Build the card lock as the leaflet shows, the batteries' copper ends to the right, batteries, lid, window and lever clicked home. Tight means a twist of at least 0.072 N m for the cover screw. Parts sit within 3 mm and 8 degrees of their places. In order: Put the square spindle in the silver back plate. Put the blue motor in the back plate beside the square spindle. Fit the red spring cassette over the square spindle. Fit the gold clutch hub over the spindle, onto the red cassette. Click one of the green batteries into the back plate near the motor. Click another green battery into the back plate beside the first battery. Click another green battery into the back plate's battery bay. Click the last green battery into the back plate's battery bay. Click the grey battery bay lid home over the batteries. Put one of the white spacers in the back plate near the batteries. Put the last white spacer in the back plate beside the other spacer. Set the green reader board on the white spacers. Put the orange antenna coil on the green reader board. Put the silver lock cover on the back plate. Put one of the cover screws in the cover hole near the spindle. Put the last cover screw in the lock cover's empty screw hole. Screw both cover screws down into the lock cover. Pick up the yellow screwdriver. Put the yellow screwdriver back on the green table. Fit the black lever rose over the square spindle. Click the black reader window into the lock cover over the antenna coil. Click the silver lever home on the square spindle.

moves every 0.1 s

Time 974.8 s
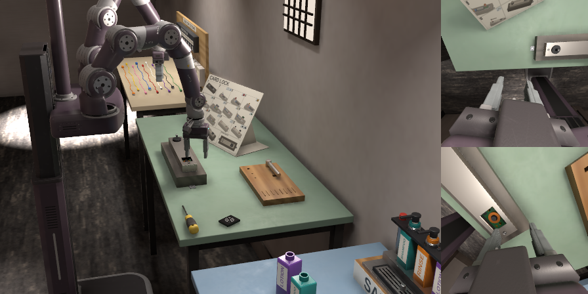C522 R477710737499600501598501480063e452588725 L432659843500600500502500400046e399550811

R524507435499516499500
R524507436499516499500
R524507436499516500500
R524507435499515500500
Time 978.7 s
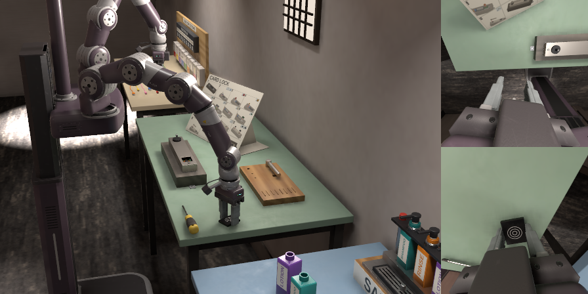C522 R507733657500600500568500426045e468620669 L432659843500600500502500400046e399550811

R499497500500500500490
R498488501500498500490
R497477505500496500500
R492466517500493500500
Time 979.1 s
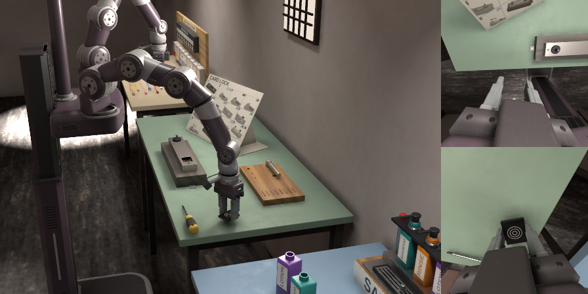C522 R506727658500600500570500429045e468615670 L433659843500600500502500400046e399550811

R486461532500489500500
R480463545500486500500
R476469553500483501500
R474475557501481501500
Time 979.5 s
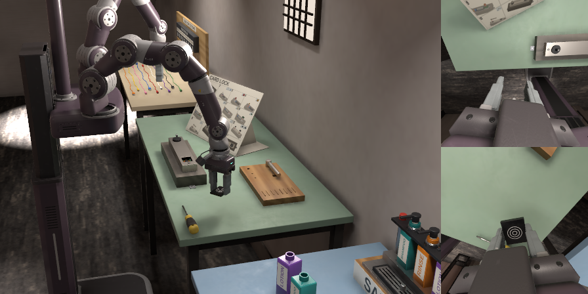C522 R499714674501600499582499443045e465597681 L432659843500600500502500400046e399550811

R474478558501480501500
R473481559501480501500
R473484560501480501500
R472487561501479501500
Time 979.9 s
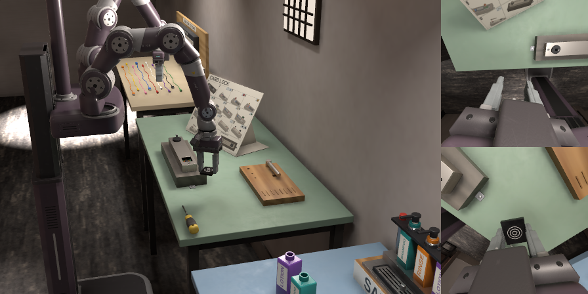C522 R488706699501600499595499469045e459586697 L432659843500600500502500400046e399550811

R472490561501479501500
R472493561501479501500
R472495561501480500500
R472498561501481500500
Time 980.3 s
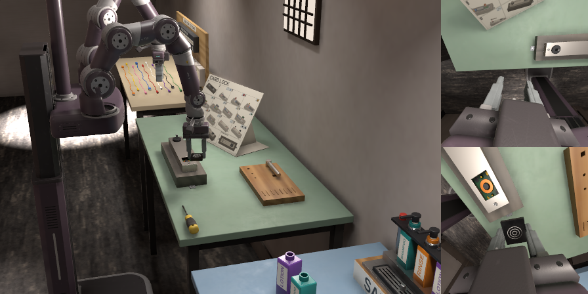C522 R475703727501600499600499502045e452581715 L432659843500600500502500400046e399550811

R472502561501482501500
R474508557501485501500
R478514549501487501500
R485518532502491500500
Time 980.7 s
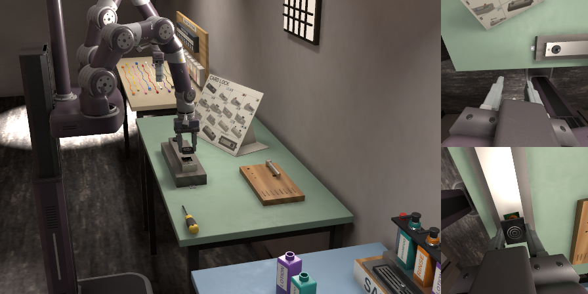C522 R465707749500600499597500523045e445585731 L432659844500600500502500400046e399550811

R492519515502495500500
R497512504
R498504500
hold
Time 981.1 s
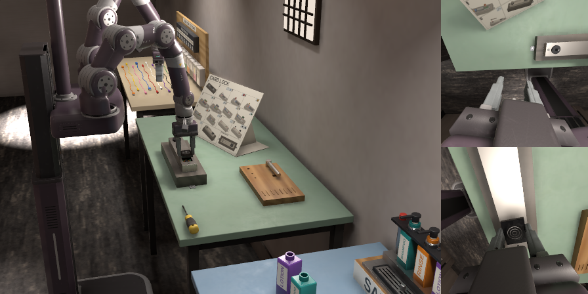C522 R464712751500600500597500525045e445589735 L432659843500600500502500400046e399550811

hold
hold
R501500497
R501501495
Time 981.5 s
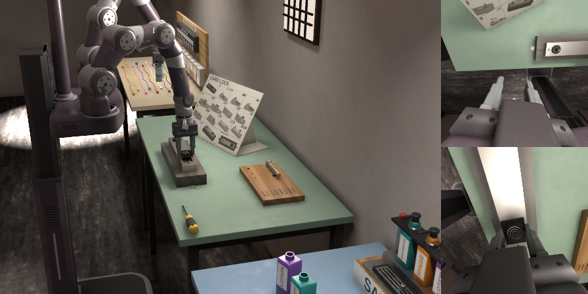C522 R465712751500600500597500525045e446589735 L432659844500600500502500400046e399550811

R501501494
R501501494
R501501494
R500502494500499501500
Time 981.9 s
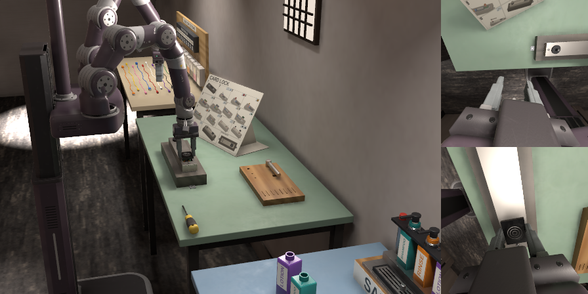C522 R465713749500600500597500526045e447590734 L432659844500600500502500400046e399550811

R500503495
R500503497500500500500
R500503499
R499502499
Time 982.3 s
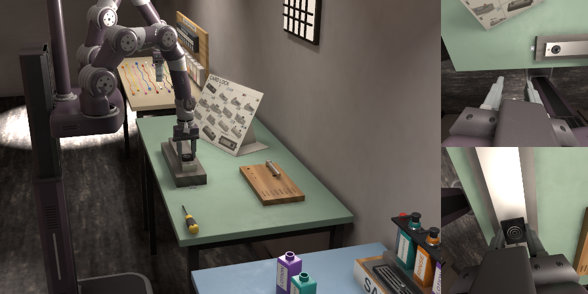C522 R465714748499600500597501526045e448591733 L432659843500600500502500400046e399550811

R499502499
R499502500
R499502500
R499504500
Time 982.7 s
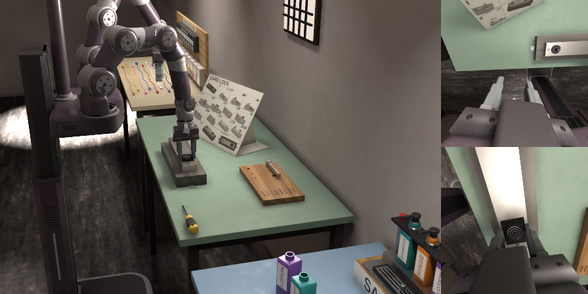C522 R465714748500600500597500526045e448592734 L432659843500600500502500400046e399550811

R499505500
R499506500
R499507499
R499508499
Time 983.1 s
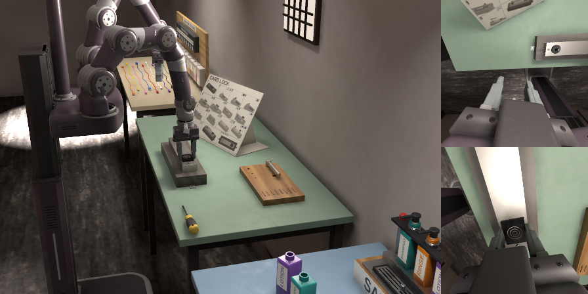C522 R465715748500600500597500526045e448592734 L432659843500600500502500400046e399550811

hold
hold
R499507500
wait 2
R499508500
hold
R499504500
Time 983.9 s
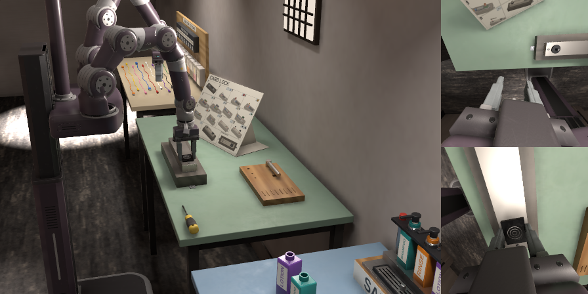C522 R465715748500600500597500526045e448592734 L432659843500600500502500400046e399550811

R499501500
R499500500
R499500500500500500510
R499500500500500500509
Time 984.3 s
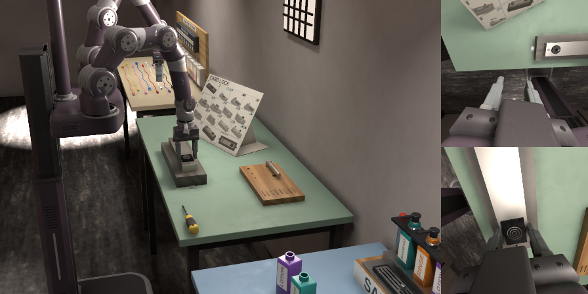C522 R465715748500600500597500526055e448592734 L432659844500600500502500400046e399550811

hold
hold
R499497499
R501489498
R505480498
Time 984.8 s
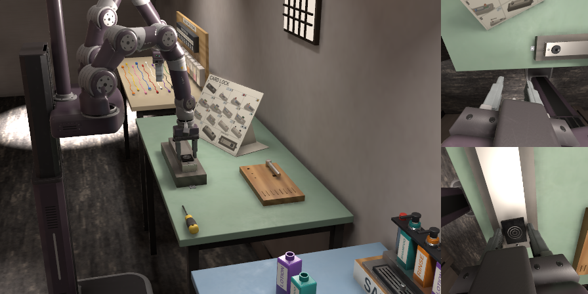C522 R466713748500600500597500526054e447590733 L432659844500600500502500400046e399550811

R522479494
R540483490500500500488
R553489487
R559493487
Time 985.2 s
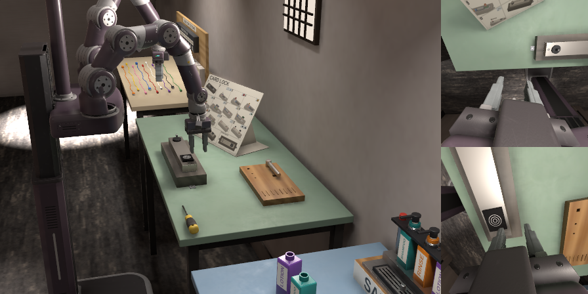C522 R480706745499600500597501526042e452588727 L432659844500600500502500400046e399550811

R561496486
R560497486500501499500
R555498486
R549500488
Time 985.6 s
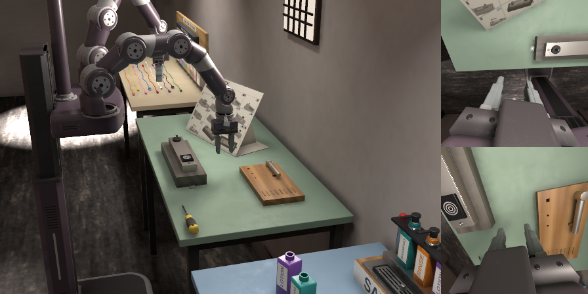C522 R506705740499600501597501525042e463597721 L432659843500600500502500400046e399550811

R535506491
R521509495
R509507497
hold
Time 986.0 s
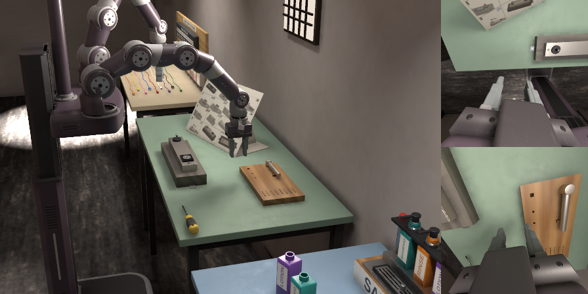C522 R516707738499600500597501525042e467605719 L432659843500600500502500400046e399550811

hold
hold
B501500500
B508503500
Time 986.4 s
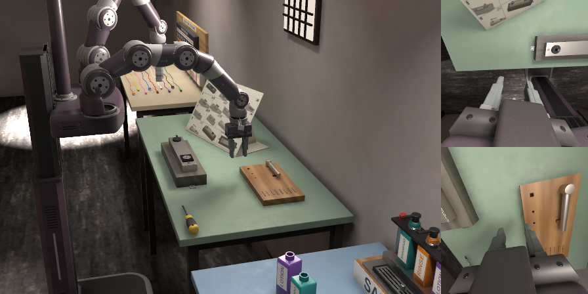C522 R516708738500600500597500525042e467605719 L432659843500600500502500400046e399550811

B520508500
B534513501
B545517501
B551519501
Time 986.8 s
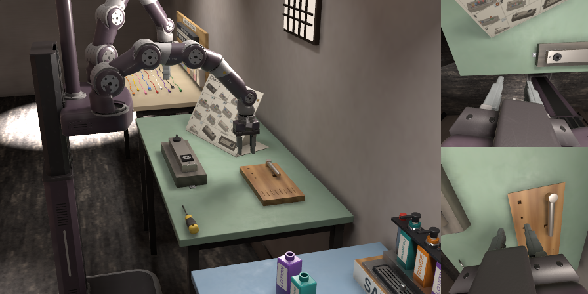C522 R524707744500600501597499525042e479605727 L440659849501600501503500400046e410550819

R502501502499500500500 B552519500
B547518501
B538515501
B525509500
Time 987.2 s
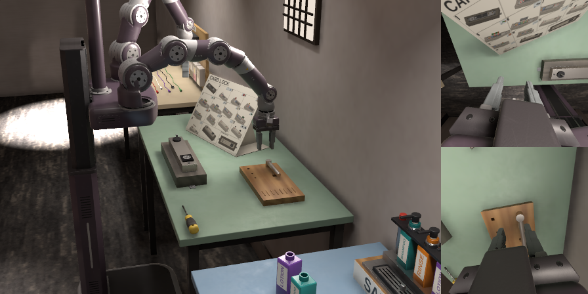C522 R546708759500600499597500526042e496605740 L461660865500600500503500400046e427550831

B511504500
hold
hold
hold
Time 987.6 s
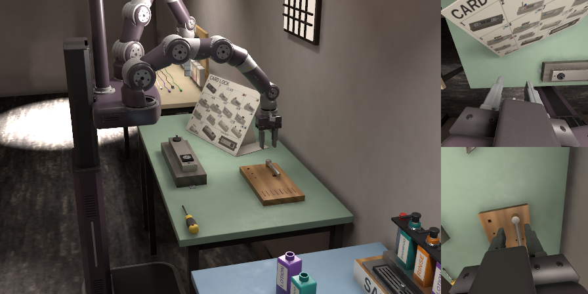C522 R547707760500600500597500525042e498604742 L462659865500600500503500400046e429550832

hold
hold
hold
hold
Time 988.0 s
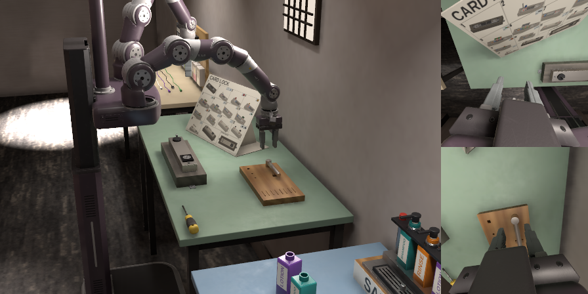C522 R548708761500600500597500526042e498605742 L463659866500600500503500400046e429550833

hold
R500501499
R502504500
R502505500
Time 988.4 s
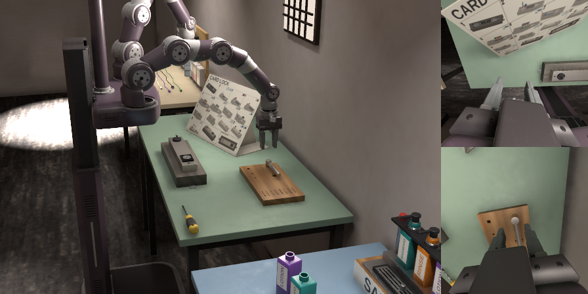C522 R548708761500600500597500526042e498606742 L463659866500600500503500400046e429550833

R501505500
R501504500 L499499499
R500504499
R499505499
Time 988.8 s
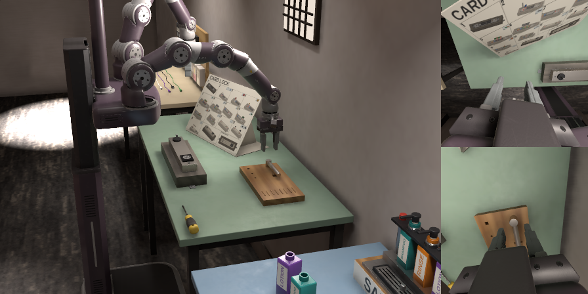C522 R549710761500600500597500526042e499609742 L463659866500600500503500400046e429550833

R500505499
R500505500
R499505500
hold
